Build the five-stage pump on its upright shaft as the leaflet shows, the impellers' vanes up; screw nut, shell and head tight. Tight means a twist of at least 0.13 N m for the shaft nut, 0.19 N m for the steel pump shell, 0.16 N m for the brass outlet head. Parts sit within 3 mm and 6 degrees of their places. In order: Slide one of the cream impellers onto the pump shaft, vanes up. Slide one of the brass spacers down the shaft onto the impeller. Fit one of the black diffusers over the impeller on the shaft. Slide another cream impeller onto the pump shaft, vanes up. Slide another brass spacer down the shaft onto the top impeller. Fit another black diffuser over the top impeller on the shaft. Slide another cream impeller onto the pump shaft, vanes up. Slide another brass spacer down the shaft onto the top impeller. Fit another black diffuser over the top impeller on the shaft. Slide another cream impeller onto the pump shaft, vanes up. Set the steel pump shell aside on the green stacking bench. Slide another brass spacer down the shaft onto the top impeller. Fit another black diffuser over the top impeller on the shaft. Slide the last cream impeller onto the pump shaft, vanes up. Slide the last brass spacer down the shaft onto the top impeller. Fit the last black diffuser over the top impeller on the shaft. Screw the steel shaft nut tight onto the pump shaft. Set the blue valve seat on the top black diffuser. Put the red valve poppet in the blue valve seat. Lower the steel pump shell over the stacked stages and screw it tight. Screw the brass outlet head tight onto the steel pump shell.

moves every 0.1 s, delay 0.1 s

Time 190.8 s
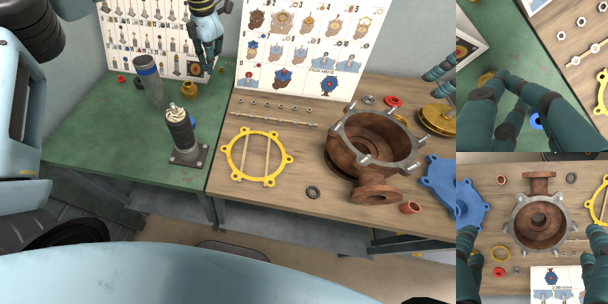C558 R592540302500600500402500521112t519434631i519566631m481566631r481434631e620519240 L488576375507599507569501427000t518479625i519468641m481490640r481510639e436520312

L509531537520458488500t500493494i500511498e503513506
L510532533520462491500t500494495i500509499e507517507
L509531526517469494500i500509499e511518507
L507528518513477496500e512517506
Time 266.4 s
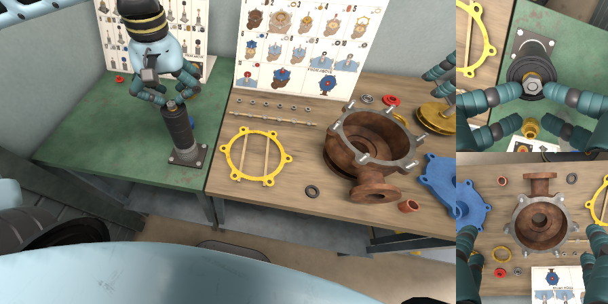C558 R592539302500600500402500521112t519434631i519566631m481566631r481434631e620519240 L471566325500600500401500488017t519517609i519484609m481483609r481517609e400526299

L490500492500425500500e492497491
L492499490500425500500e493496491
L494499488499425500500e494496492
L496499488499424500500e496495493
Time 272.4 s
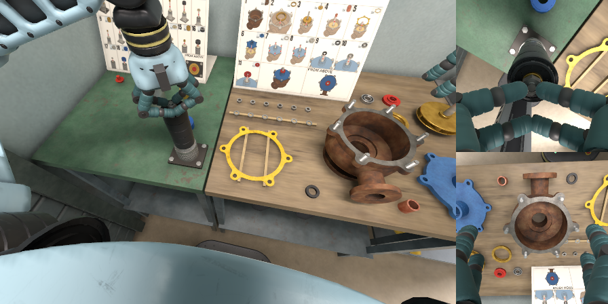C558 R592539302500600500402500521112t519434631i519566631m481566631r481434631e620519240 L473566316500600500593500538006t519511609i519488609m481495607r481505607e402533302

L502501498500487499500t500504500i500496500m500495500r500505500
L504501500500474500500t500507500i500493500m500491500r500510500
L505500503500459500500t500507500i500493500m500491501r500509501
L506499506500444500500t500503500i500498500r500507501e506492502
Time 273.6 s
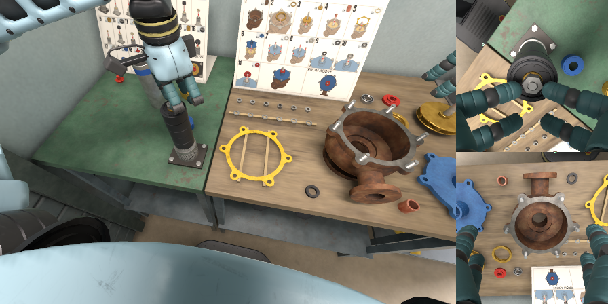C558 R592539302500600500402500521112t519434631i519566631m481566631r481434631e620519240 L475566323500600499449501586017t519516609i519483609m481483609r481516609e404529303

L489500504501425500500e492495492
L488499502501425500500e492494491
L488499500500424500500e492495491
L488499497500424500500e491497491
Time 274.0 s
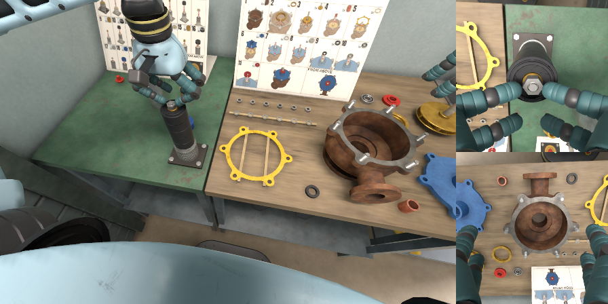C558 R592539302500600500402500521112t519434631i519566631m481566631r481434631e620519240 L472566325500600500400500505017t519516609i519483609m481483609r481516609e401527300

L488500495500424500500e492497491
L490500492500425500500e492497491
L491500490499425500500e493496491
L494499489499425500500e494495492
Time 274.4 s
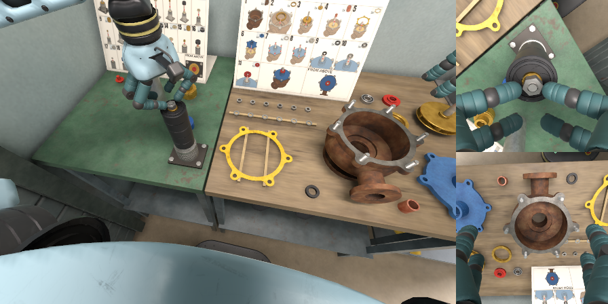C558 R592539302500600500402500521112t519434631i519566631m481566631r481434631e620519240 L468566323500600500432500426017t519516609i519483609m481483609r481516609e398526297

L496499488500424500500e496495493
L498499487500424501500e497494494
L501500487500426501500e499493495
L503499489500432500500e500493496
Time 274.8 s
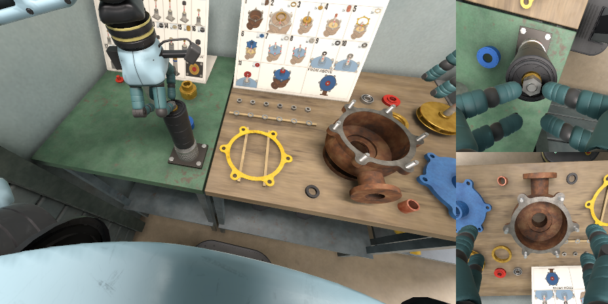C558 R592539302500600500402500521112t519434631i519566631m481566631r481434631e620519240 L467566320500600500514500401017t519516609i519483609m481483609r481516609e396524294

L504500491500441500500e501493498
L503500493500455500500
L502500495500468500500
L501499497500482500500
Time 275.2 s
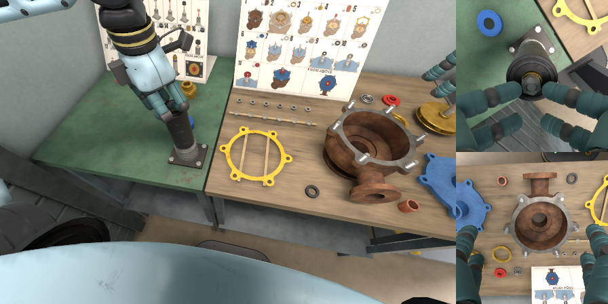C558 R592539302500600500402500521112t519434631i519566631m481566631r481434631e620519240 L468566317500600500571500429017t519516609i519483609m481483609r481516609e396522293

L501499498
hold
hold
hold
L499500499500501500500t500495500i500505500m500505500r500496501
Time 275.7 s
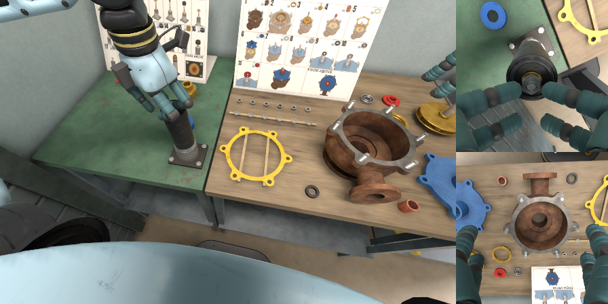C558 R592539302500600500402500521112t519434631i519566631m481566631r481434631e620519240 L469566317500600500578500438017t519516609i519483609m481483609r481516609e397521293

L499500499500503500500
L499500499500504500500t500495500i500505500m500505500r500495500
L499500500500505500500t500495500i500505500m500505500r500495500
L498500500500508500500t500495500i500505500m500505500r500495500
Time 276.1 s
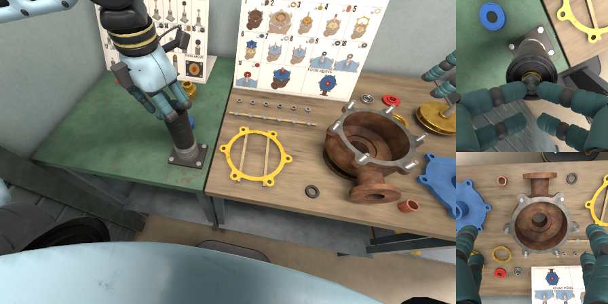C558 R592539302500600500402500521112t519434631i519566631m481566631r481434631e620519240 L468566317500600500576500435008t519511609i519487609m481488609r481512609e397521293

L498500501500513500500t500499500i500500499m500505500r500495500
L497501503500526500500t500500499i500500499m500505500r500495500
L496502505500540500500t500498499i500502499m500501500r500499500
L495502507500555500500t500494496i500508495m500505496r500495496e499506502
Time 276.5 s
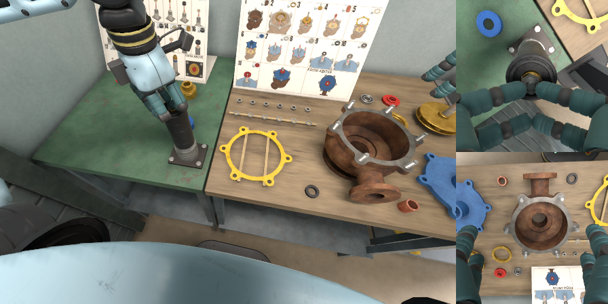C558 R592540302500600500402500521112t519434631i519566631m481566631r481434631e620519240 L468566317500600500562500421008t519511610i519487610m481493609r481507609e396522293

L496501509500564500500t500490493i500514491m500509491r500490491e500506503
L498501511500569500500t500488491i500517487m500513488r500487488e502504504
L500501511500572500500
L503501511500572500500m500511491
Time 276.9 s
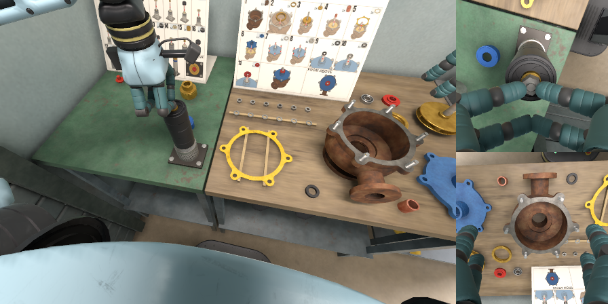C558 R592539302500600500402500521112t519434631i519566631m481566631r481434631e620519241 L467566320500600500504500400007t519511610i519487610m481495607r481505607e396524294

L505501510500573500500
L507501509500572500500e509503510
L509501507500572500500e508502509
L511501505501572500500e510502510
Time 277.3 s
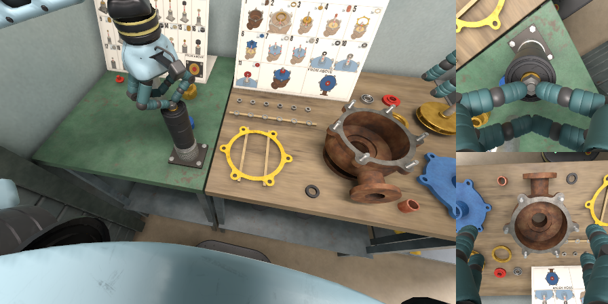C558 R592539302500600500402500521112t519434631i519566631m481566631r481434631e620519241 L468566324500600500422500438006t519510610i519488609m481495607r481505607e398526297

L512501503501573500500e510503510
L513501500500573499500e510504510
L513501498500573500500e509504509
L512501495500572500500e508504508
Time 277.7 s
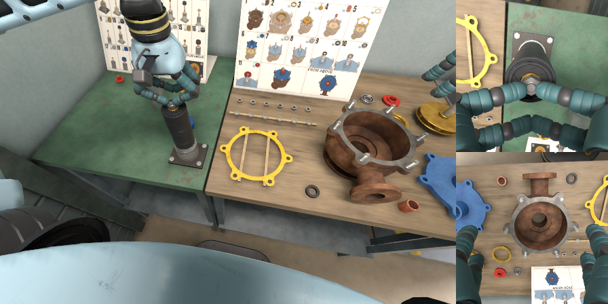C558 R592539302500600500402500521112t519434631i519566631m481566631r481434631e620519240 L472566325500600499401500517006t519510610i519488610m481495607r481505607e401527300

L511501493501572500500e507504507
L510501491501572499500e505505506
L508501489500572499500e504505505
L506501487500572499500e502506504
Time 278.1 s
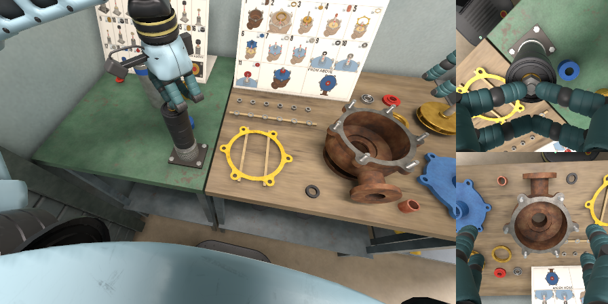C558 R592539302500600500402500521112t519434631i519566631m481566631r481434631e620519240 L475566323500600500446500584006t519510610i519488610m481495607r481505607e404528302

L504501487500572500500e501506503
L501501487500567500500
L500501488500560500500
L498501490500550499500
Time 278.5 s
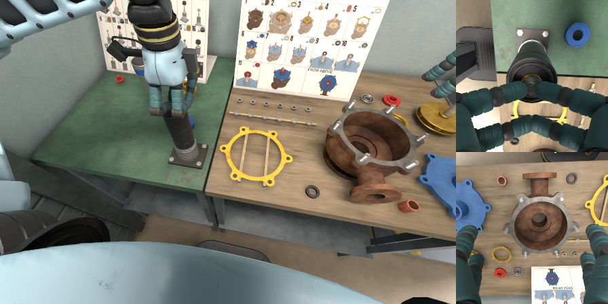C558 R592539302500600500402500521112t519434631i519566631m481566631r481434631e620519240 L476566319500600500524500597006t519510610i519488610m481495607r481505607e404530303

L498501491500541499500
L498501493500531500500
L498501494500524500500
L499501495500518500500e498501499
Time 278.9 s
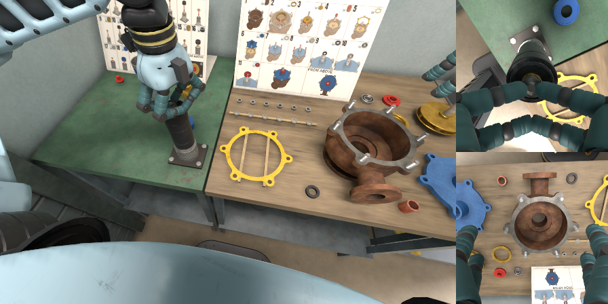C558 R592539302500600500402500521112t519434631i519566631m481566631r481434631e620519240 L475566317500600500562500579006t519510610i519488610m481495607r481505607e403532303

L499501496500513500500e499499499
L500501496500508500500
hold
hold
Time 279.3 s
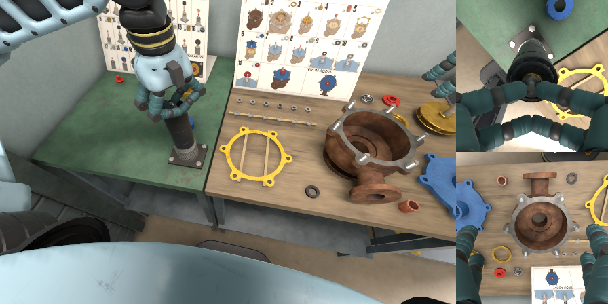C558 R592539302500600500402500521112t519434631i519566631m481566631r481434631e620519240 L475566317500600500574500567006t519510610i519488610m481495607r481505607e403532302

hold
Lt500491493i500513490m500508493r500492493
L500500497t500497498i500505497m500503498r500497498
L500499497t500501500i500499500m500499500r500501500
L500497497t500503500i500496500m500497500r500503500
L500490497t500506500i500494500m500495500r500505500
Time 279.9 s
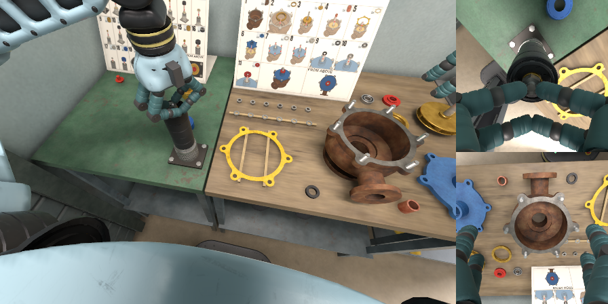C558 R592539302500600500402500521112t519434631i519566631m481566631r481434631e620519240 L474566317500600500575500566007t519511610i519488610m481494607r481506607e402532302

L500482499t500508500i500493500m500490501r500510501
L500473500t500505499i500496499
L500467500m500493501r500507501
L500468499m500496501r500504501
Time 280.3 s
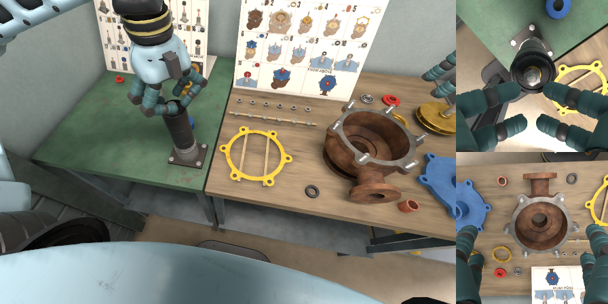C558 R592539302500600500402500521112t519434631i519566631m481566631r481434631e620519240 L475561317500600500575500566020t519518610i519482610m481486608r481514608e403530303

L499474498i500501500
L499484499
L499492499
hold
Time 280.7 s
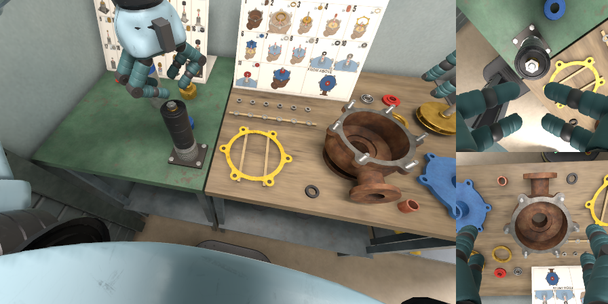C558 R592539302500600500402500521112t519434631i519566631m481566631r481434631e620519240 L475553317500600500575500566020t519518609i519482609m481483609r481517609e405527303

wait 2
Lt500502503i500498503m500498503r500502503
Lt500511513i500488513m500488513r500512513
Lt500527521i500471521m500470521r500530521
Lt500538519i500459519m500459519r500541519
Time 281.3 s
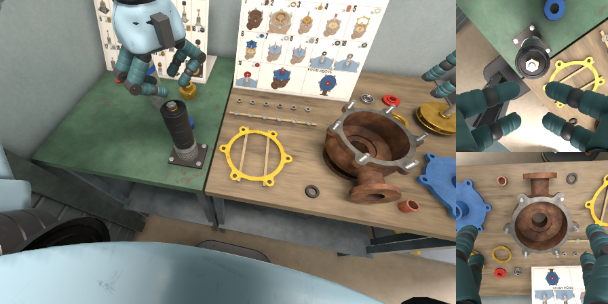C558 R592539302500600500402500521112t519434631i519566631m481566631r481434631e620519240 L475551317500600500575500566025t519521613i519480612m481480612r481520612e406527303

Lt500537510i500463511m500463511r500537511
Lt500523502i500478504m500478504r500522504
Lt500511499i500488500m500488500r500512500
hold
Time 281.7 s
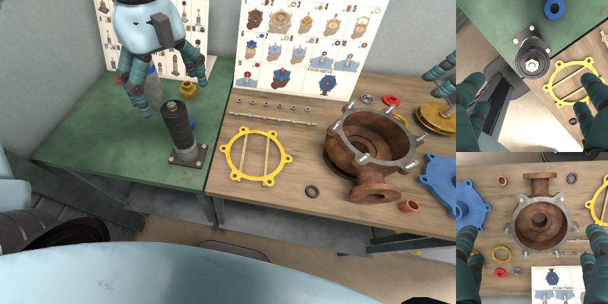C558 R592539302500600500402500521112t519434631i519566631m481566631r481434631e620519240 L475551317500600500575500566107t519563632i519439631m481439631r481561631e406527303

Lt500501500
L499498502499499498500t500488500i500511500m500512500r500489500
L498494508496496496500m500512500
L496495519493491493500t500489500m500511500r500489500
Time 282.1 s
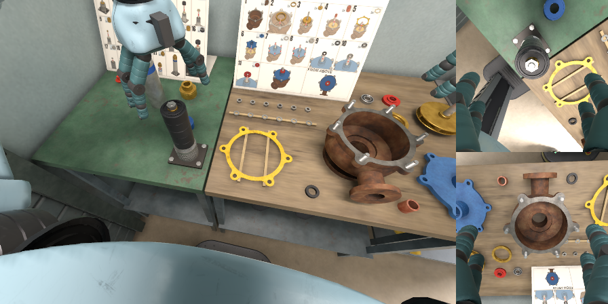C558 R592539302500600500402500521112t519434631i519566631m481566631r481434631e620519240 L474551317501600499575500567105t519560632i519439632m481439632r481561632e406527303

L493500532489486488500t500489499i500510499m500510499r500490499e493509498
L490511545486480483500t500488500i500510500m500511500r500490500e488516496
L487523555484476478500t500489500i500510500m500511500r500490500e483525494
L485533557484474476500t500495500i500504500m500505500r500496500e483530494
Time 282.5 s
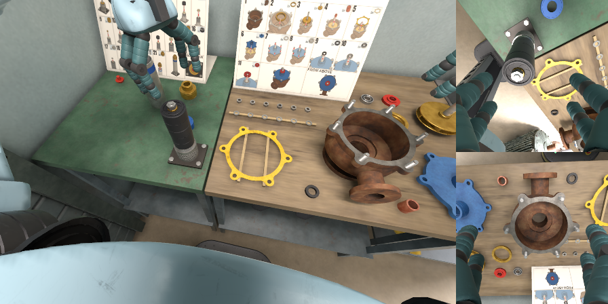C558 R592539302500600500402500521112t519434631i519566631m481566631r481434631e620519240 L473552328516598487562500578078t519546631i519452631m481452631r481548631e403530303

L485541552487476477500t500497500i500504500m500504500r500496500e483529492
L488545539491481482500i500504500m500503500r500496500
L493547523496488489500
L496551511t500497500m500504500
